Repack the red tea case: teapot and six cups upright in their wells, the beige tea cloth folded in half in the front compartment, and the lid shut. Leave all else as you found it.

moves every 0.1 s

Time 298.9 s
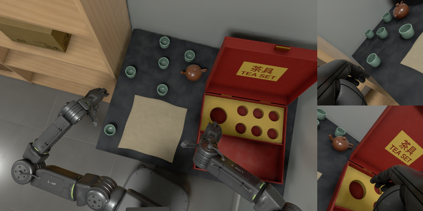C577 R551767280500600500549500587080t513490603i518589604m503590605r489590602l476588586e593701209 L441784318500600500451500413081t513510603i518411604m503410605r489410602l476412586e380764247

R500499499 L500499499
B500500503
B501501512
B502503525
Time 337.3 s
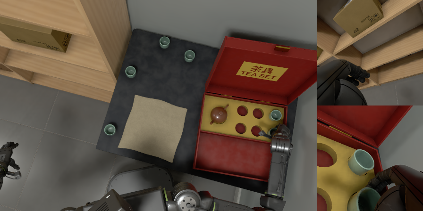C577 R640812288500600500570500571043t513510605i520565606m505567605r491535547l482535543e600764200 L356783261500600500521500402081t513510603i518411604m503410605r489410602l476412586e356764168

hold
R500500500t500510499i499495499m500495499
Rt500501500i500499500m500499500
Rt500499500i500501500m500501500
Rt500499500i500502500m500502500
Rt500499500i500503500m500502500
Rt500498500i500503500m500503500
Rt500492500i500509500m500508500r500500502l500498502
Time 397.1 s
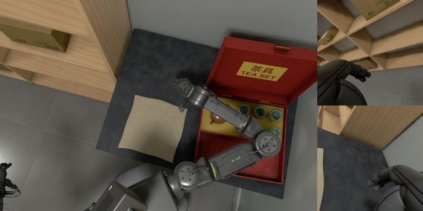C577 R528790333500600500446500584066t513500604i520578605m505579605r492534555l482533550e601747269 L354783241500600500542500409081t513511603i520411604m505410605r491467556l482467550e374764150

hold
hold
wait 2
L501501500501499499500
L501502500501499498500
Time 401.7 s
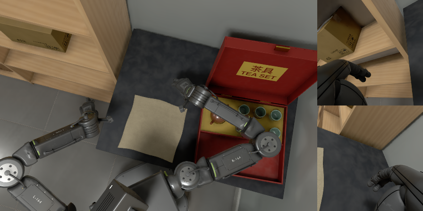C577 R528790332500600500445500584066t513500604i520578605m505579605r492534555l482533550e602748268 L434789310500600500536500407081t513511603i520411604m505410605r491467556l482467550e383722245

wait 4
L500499498
L499499497
hold
hold
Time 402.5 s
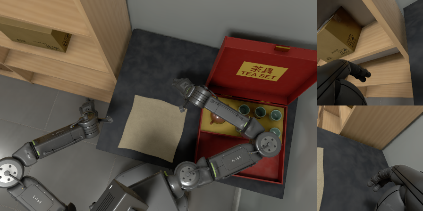C577 R528790332500600500446500584066t513500604i520578605m505579605r492534555l482533550e602748268 L434789309500600500536500407081t513511603i520411604m505410605r491467556l482467550e383721245

hold
hold
B500501499
B499506493
B498515481
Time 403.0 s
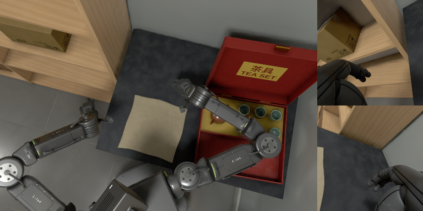C577 R529790332500600500446500584066t513500604i520578605m505579605r492534555l482533550e601748267 L434789310500600500535500406081t513511603i520411604m505410605r491467556l482467550e382721245

B497525467
B496535455
R498498498500500500500 B495543444
B495551435
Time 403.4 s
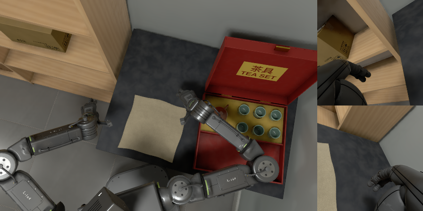C577 R532790320500600500456500590066t513500604i520578605m505579605r492534555l482533550e597748247 L436789308500600500524500403081t513511603i520411604m505410605r491467556l482467550e377721251

B495556427
B495560422
B495562420
B495563419
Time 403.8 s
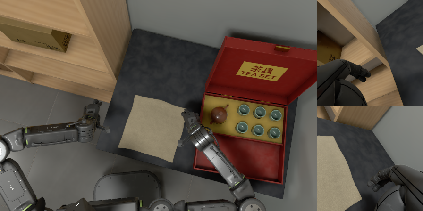C577 R535790293500600500480500598066t513500604i520578605m505579605r492534555l482533550e583748212 L439789306500600500500500400081t513511603i520411604m505410605r491467556l482467550e369721263

B495562421
B495558425
B496553431
B496546439
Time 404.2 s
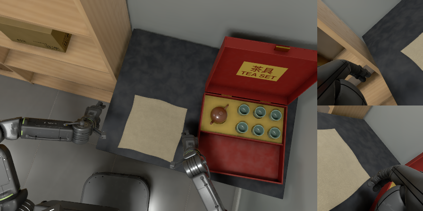C577 R532789271500600500500500600066t513500604i520578605m505579605r492534555l482533550e561748180 L441789304500600500479500402081t513511603i520411604m505410605r491467556l482467550e363721277

B496539450
B496530462
B498520474
B499509487
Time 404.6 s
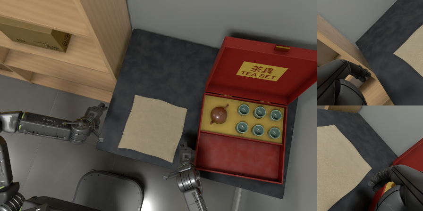C577 R529789261500600500510500599066t513500604i520578605m505579605r492534555l482533550e546748165 L441789302500600500470500405081t513511603i520411604m505410605r491467556l482467550e362721285

hold
hold
hold
hold
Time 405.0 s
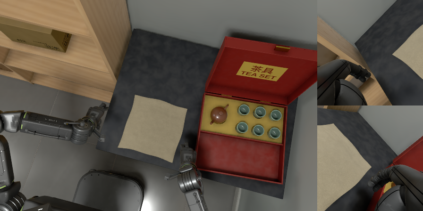C577 R530790261500600500511500599066t513500604i520578605m505579605r492534555l482533550e546748165 L442789302500600500469500405081t513511603i520411604m505410605r491467556l482467550e362721285

hold
hold
hold
hold
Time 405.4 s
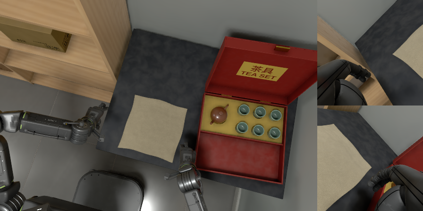C577 R530790261500600500511500599066t513500604i520578605m505579605r492534555l482533550e546748165 L442789302500600500469500405081t513511603i520411604m505410605r491467556l482467550e362721285

R498507510500502500500t500506500i500495500m500495500 L507505500t500496501i500507501m500504500
R496515522500504500500 L517511500t500490501i500513501m500510500
R494527538500506500500i500495500m500495500 L530520502t500489501i500514501m500512500
R493535550500508500500t500506500 L541527503t500488500i500505500m500512500
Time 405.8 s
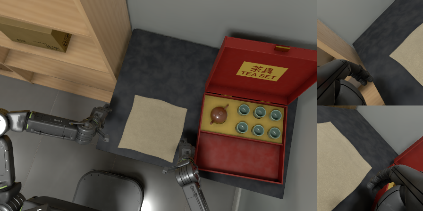C577 R529793266500600500514501599056t513505604i520574605m505574605r492534555l482533550e548749171 L446791303500600500469500405068t513502605i520423606m505419605r491467556l482467550e366723286

R492541556501508500500t500501500 L548532503t500495500i500504500m500505500e553521506
R490541557501508499500 L551535502501501499500t500495500m500505500
R490536549 L550535502t500489500i500506500m500505500r500499499
R491528538501504499500 L548534501501501499500t500498500i500501500m500502500r500499500
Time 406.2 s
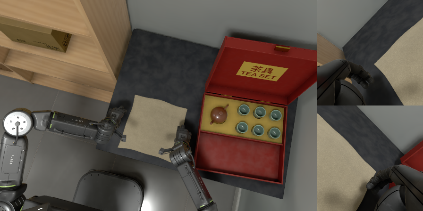C577 R527807284500600499522501598054t513506604i520573605m505573605r492534555l482533550e549755190 L463803304500600500468500405050t513491605i520429606m505428605r491466555l482467550e382730287

R493518524 L540529501t500490500i500505500m500505500r500500499
L531522500t500504500i500499500m500499500r501500500
L519514500
Li500497500
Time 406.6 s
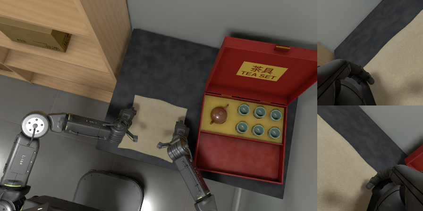C577 R526810289500600500523500597054t513506604i520573605m505573605r492534555l482533550e549758196 L473810304500600500468500405052t513492605i520428606m505428605r492466555l482467550e393737286

hold
Lr499500500
hold
L499499499
hold
hold
R499498500
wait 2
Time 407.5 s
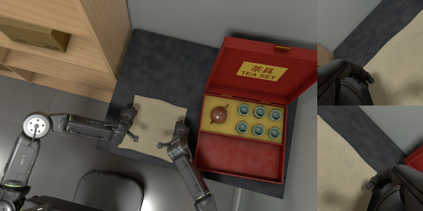C577 R526810289500600500523500597054t513506604i520573605m505573605r492534555l482533550e549758196 L473810304500600500468500405054t513494605i520427606m505427605r491466555l482467550e394738286

hold
R497505499 L497506499
R496512499501500500500 L496512499e502504500
R495518499 L495518499501501500500
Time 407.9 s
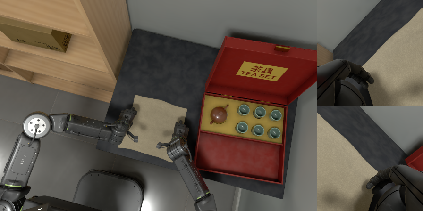C577 R525812289500600500523500597054t513506604i520573605m505573605r492534555l482533550e549759197 L473812304500600500468500405054t513494605i520427606m505427605r491466555l482467550e394739286

R496520499 L496520499
R497520499501500500500 L497520499
R498518499 L498518499
R499515499 L498515499
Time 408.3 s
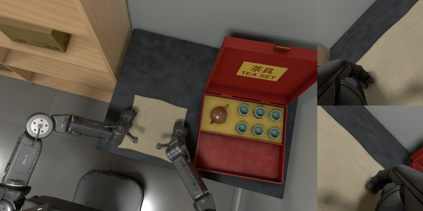C577 R525818289500600501523499597054t513506604i520573605m505573605r492534555l482533550e548761197 L472818304500600501467501405054t513494605i520427606m505427605r491466555l482467550e395742287

R499511499 L498511499
L499506500
hold
hold
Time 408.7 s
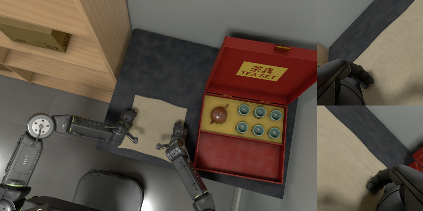C577 R525820289500600501523499597054t512506604i520573605m505573605r492534555l482533550e548761197 L472820304500600501467501405054t513494605i520427606m505428605r491466555l482467550e395743287

hold
R499503500 L499503499
R499504499
Rm500499500 Lt500499500
R499504499
Rt501499501
Rm500499501
Lm500499501
hold
Rt501501500i500497500m500497500 Lt500497500i500502500m500502501
Rt500507500i500491500m500492500 Lt500491500i500507500m500508500
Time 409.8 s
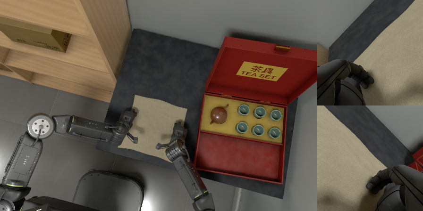C577 R525820289500600501523499597053t512506605i520572605m505573605r492534555l482533550e548761198 L472820304500600501467501405054t513494604i520428606m505428605r491466555l482467550e396744287

Rt500510500i500488500m500488500 Lt500488500i500511500m500512500
Rt500511500i500488500m500494500 Li500511500m500509500
Rt501499500i500488500m500501500 Lt500501500i500512500m500499500
Rt501504500i500496500m500496499 Lt500500499m500501500
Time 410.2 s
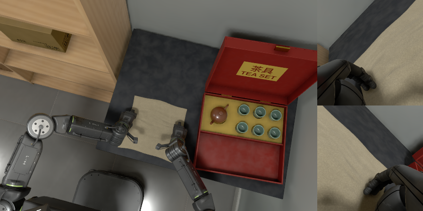C577 R525820289500600502523498597045t512507605i520558605m505571606r492534555l482533550e548762197 L472820304500600501467501405042t513490605i520440606m505432606r491466555l482467550e396744287

Rt502518498i499495498m500489498r500500498l500501499 Lt501487498i499505498m500508498r500500499
Rt503531493i498490496m500482496l501500498 Lt502473495i499510497m499515497r500500498l500500498
Rt503536491i498488496m500483496r500500497 L499503499500500500500t503465490i498515494m499519494
R500503501t504535489i499488496m500487496l501500498 Lt503468490i499513496m499515496r500500497
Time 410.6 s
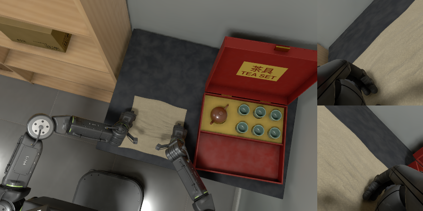C577 R525820289500600501523499597013t513526602i518548602m505556602r492534553l483533548e548762197 L472821304500600501467501405009t514470601i519451603m505445602r491466554l482467548e396744287

Rt502522491i499489497m500490497r500500498l500500498 Lt502481493i499511497m500511497l501500498
Rt498486505i502510504m500505504r500500503l499500502 Lt498515507i501492504m501494505r500500503l500500502
Rm500503505 Lt499512507i501494504m501497505
Rm500502504l500500503 Lt500503502i500498501m500498502r500500502l500500502
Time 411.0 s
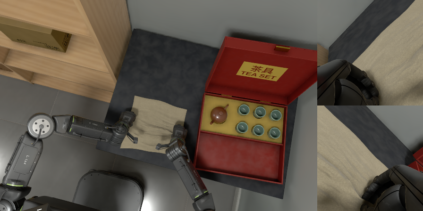C577 R525820289500600502523499597008t513530602i519548603m505552603r492534554l482533549e548762197 L472820304500600502467502405003t513467602i519453604m505450604r492467555l482467549e395744287

Rt500496502i501504502m500502502 Lt502485494i499507498m500508497r500499498l500500499
Rt501511497i499495499m500497498r500500499l501500499 Lt503478490i498511496m499511495r500500497l501500498
Rt503523491i498489496m500492495r500500497l501500498 L499501499t499508503i501495502m500497502r500500499l501500500
R499499500t504529486i498485494m499488494 L499500500m500494504r500500502l500500501
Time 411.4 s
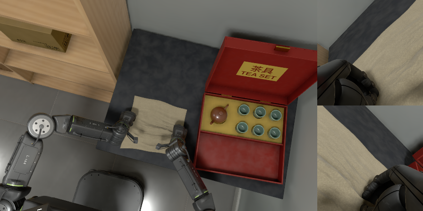C577 R525820289500600502523498597000t514536601i519550604m505548602r492534554l483533549e548762197 L472820304500600502467502405000t513460601i519454604m504455602r492466553l482467548e396744287

R499499499t503519490l500500498 L499500500t499512504i502494502m501494503r500500502
Rr500500498l500500498 Li502493502l500500501
Rt502517491i497488495r500500498 Lt500506501m501497501r500500501
Ri497487495m501492497r500500498l500500498 Lt500506501i501494501
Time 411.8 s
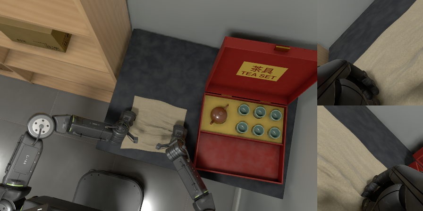C577 R525820289500600501523499597000t515539600i520548604m504546602r492534552l482533547e548762197 L472820305500600501467502405005t513469604i520451605m505450605r492466555l482467550e395744287

Rt501516492r499500498 Lt500504501i501497501m500499501
Rt501511495i498489496m501495498r499500498l500501498 L499500499t500498501i500503501m500504501
Rt500511496i497490497m500495498r500500498
R499499500t500510496r500501498l500501498 L499500499t500497501i500506500m500505500
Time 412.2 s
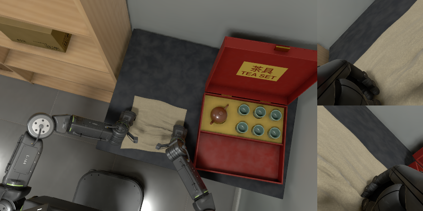C577 R525820289500600501523499597000t515539601i520548605m505545603r492534549l482534545e548761197 L472820305500600502468502405005t513469605i520452606m506452606r492466556l482467550e395743287

Ri498490497m499495498 L499500498t500495500i500508499
R500498499t500510496l500501499 L499499498t500494500i500507499m500501499
R499496499t500510496r500501499 L499497499t500493499i500506498
R499494499 L499494500t500493499
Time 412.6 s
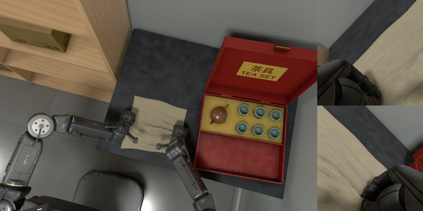C577 R525820289500600501523499597000t515539601i520548605m504545603r492534548l482534543e548761197 L472820304500600501467501405000t512466605i521459605m506454605r492466556l482467550e395743287

R499490499m500495498r500501499 L499491500t501494498i499503499m499503499
R499487499r500501499 L499487499t502488495i497505498m499507498r500500498l500500499
R499483499 L498484499t503483492i496508497m499509496l500500498
R499485499t500510496 L499485499t503483492i496509496m500508496r500500497l501500498
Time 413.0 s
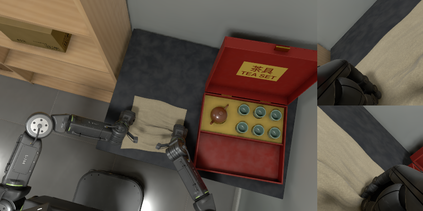C577 R525816289500600501523499597000t515539602i520548605m504545603r492536547l482535543e548760197 L472817304500600501467501405000t512461604i520460605m505456605r492466554l482467549e395742287

Lt503485494i497507497l501500498
L499495499t502487494i498506497m499507497r500500498l501499498
Lt502496498i500501499m499502499r500500498l500500498
Lt502500499i501500500m499500500r500500498l500500498
